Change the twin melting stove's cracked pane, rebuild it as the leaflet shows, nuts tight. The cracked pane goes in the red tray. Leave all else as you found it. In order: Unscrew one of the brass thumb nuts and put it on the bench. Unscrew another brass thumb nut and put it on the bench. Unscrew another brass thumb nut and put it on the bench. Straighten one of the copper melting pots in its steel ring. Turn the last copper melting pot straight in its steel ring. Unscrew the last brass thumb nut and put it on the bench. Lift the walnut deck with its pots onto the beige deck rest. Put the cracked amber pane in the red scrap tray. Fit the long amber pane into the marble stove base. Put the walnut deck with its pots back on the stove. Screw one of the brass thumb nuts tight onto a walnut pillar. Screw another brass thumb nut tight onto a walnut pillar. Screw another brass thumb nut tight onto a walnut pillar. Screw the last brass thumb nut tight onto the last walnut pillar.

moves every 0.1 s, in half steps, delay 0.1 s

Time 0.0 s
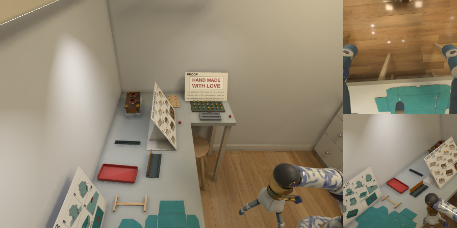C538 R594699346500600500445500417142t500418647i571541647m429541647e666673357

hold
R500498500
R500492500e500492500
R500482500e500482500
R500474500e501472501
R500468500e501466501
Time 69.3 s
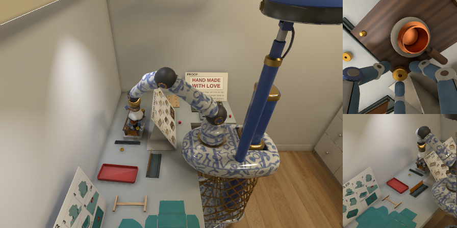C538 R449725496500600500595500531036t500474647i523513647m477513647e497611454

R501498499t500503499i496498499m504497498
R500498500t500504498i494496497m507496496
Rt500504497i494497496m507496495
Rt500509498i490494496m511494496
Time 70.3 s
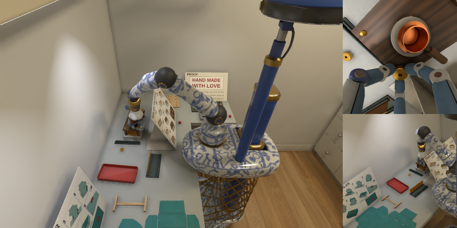C538 R449724496500600500595500531019t500483646i515509646m484509647e497611453

R500498500500452500500
R500498500500424500500
R500500500500404500500i487492493m514493493
R500500500499394501500t500511495i486491492m516492492
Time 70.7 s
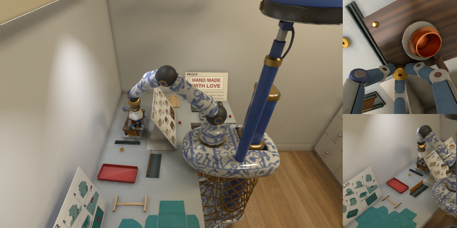C538 R449724496500600500578500562019t500483646i515509646m484509646e498610456

R500498500497392500500t500510496i489491494m514493493
R497500500499390499500t500512494i493484493m516494492
R496502501500390500500t500513494i494480493m518496492
R497500500497390500500i494479492m520496491
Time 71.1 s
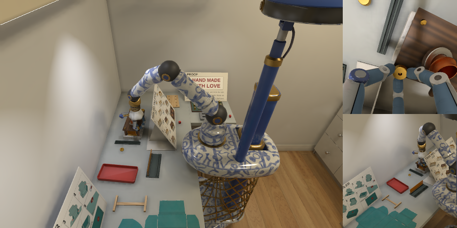C538 R449724496500600500508500600019t500483646i509515646m484505646e501607463

R496500498497390500500m519497491
R496500498500392500500
R496500496500392500500t500514493i489481490
R496500496499392501500
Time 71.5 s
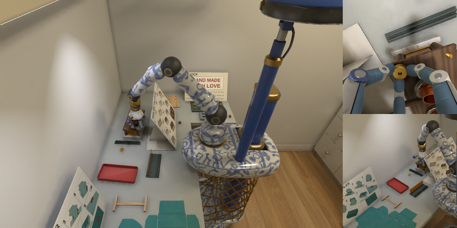C538 R450724497500600500432500573018t500482647i514511646m486507646e503606471

R496500496497390500500
R498500494500390500500i489481490m516496492
R500500494500392500500
R500502494499392499500i489480490m517501493
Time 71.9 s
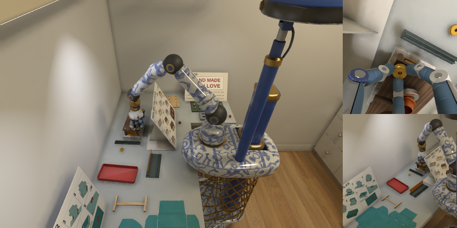C538 R449724497499600500400499499018t500482647i515511647m486504646e505605478

R500502494499390499500
R502500496499390499500
R503500495499390499500t500515493m514497493
R504500496499392499500
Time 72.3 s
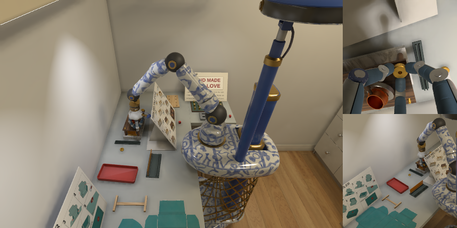C538 R449724496499600501434500425019t500481647i518508647m489509646e508606485

R503500497499392499500i482489490m510492493
R504500499500392500500
R504500499499396501500i481492490m509490493
R503500500499414499500
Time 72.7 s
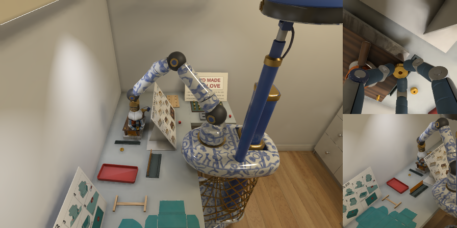C538 R449724496500600500511500401019t500482646i520504647m490510646e510608492

R501500501500438500500
R500500500500468500500
Ri482490491m512490493
Rt501512494i485492492m509491494
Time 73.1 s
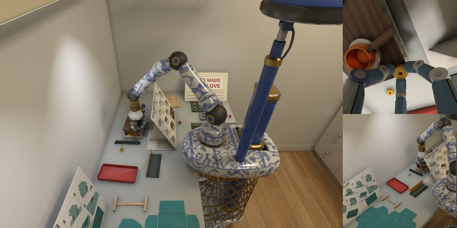C538 R449724496500600500556500417019t500483646i518506647m488509646e511610496

Rt501510496i487493494m506492496
Rt501508497i489495495m506494497
Rt500503499i496498499m502498499
Rt500499500i501500500m500501500
Ri501500500m499501500
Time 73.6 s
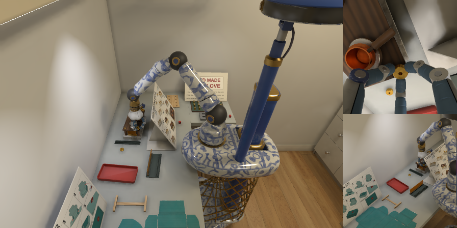C538 R449724496500600500556500417020t500482647i518507647m487510646e511610496

Rt500498500i502500500
Rt500498499i502501499m498501499
Rt500495500i504502500m494502500
Ri502503500m494502500
Ri501503500
Ri499503500m497500500
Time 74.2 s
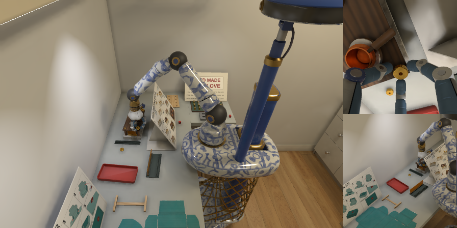C538 R449724496500600500556500417030t500477647i522509647m482512646e511610496

R501500501500504500500
R501498501500522500500
R503496500500546500500
R503496500500576500500
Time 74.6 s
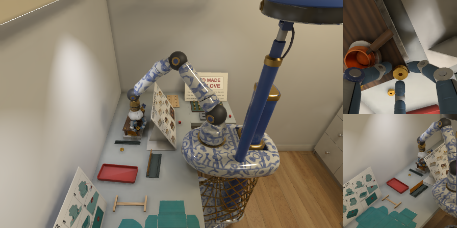C538 R449724496500600500550500413033t500476647i522512647m479512646e511609496

R500498500500598500500
R500500500500606500500
R500500500500608500500
R500500500500608500500
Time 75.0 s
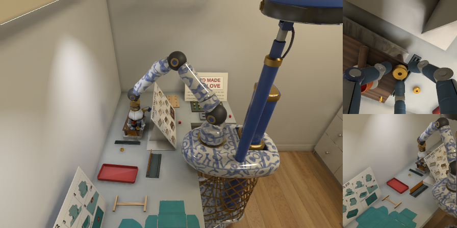C538 R449724496500600500483500401033t500476647i521512647m479512646e510607490

R500500500501608499500
R500498500500608497500
R500498500500608500500
R500500500500608500500
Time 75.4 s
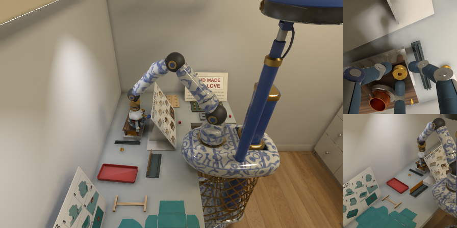C538 R449724496500600500416500446033t500476647i521512647m479512646e507606482

R500500500500608500500
R500502503500608500500
R500502503499608499500m496500502
R500502500499608499500
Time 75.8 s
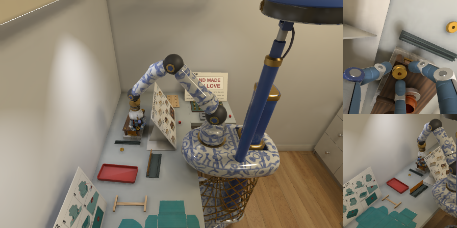C538 R449724496499600500403499526032t500476647i521512647m480512646e505605475

R500500500501608499500m499500501
R501500499501608499500
R501500499500606500500
R501500501500606500500
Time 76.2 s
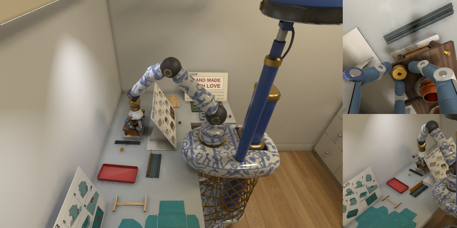C538 R449724496500600500454500589033t500476647i521512647m478512647e502606468

R501500501501608499500
R500500500501608499500
R500500500500608500500
R501502504500608500500
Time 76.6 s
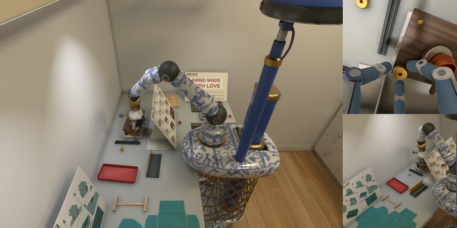C538 R449724496500600500534500594031t500476647i521508646m478512647e500608461

R500502503501604499500i501504501
R500502500501586499500i501502500
R501502499500562500500t500503500i497499500m504498500
R501502501500532500500t500505500i495497500m506497500
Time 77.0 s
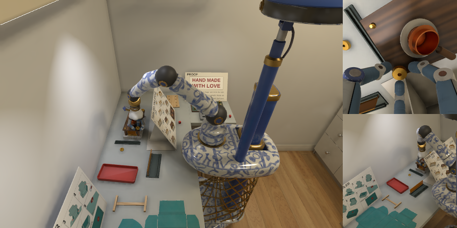C538 R449724496500600500590500544033t500476647i521513647m478512647e497610455

R500500500t500505500i491494500
Rt500505500i495497500m506497499
R500498500500500500500t500503500i495496500m502499499
Rt500503498i497498497m505497497
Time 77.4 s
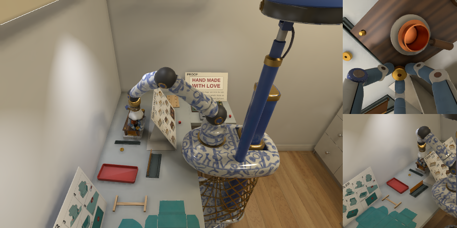C538 R449724496500600500595500531022t500480647i515510647m483510647e497611453

R500500500t500506496i492495495m509494495
Rm510494495
R500498500500496500500t500506498
R500498500500476500500m509495496
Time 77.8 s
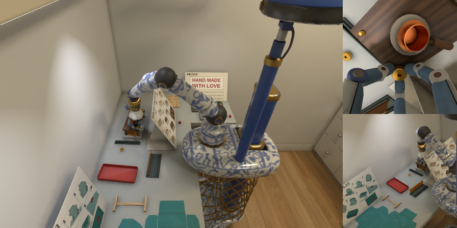C538 R449724496500600500595500531020t500481646i515509646m484509647e497611453

R500498500500452500500
R500498500500424500500
R500498500500402500500
R500498500499394501500t500507497i492495496m510494496
